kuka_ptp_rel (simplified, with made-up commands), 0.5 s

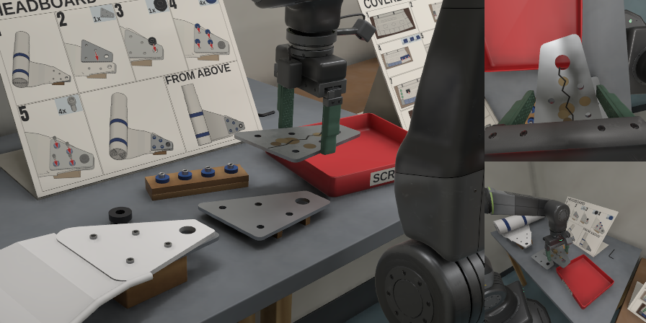R joints -7 6 100 1 74 -86, 392 -22 99, 0 1 -100, -100 -5 0, 96. Torso joints 319. Base. Camera -519 575 530, 81 -44 -40, -47 -88 1

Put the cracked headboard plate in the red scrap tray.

PTP_REL {A1 16.27, A2 8.36, A3 -8.01, A4 0.00, A5 -0.24, A6 -16.28}
GRIP(89.7)
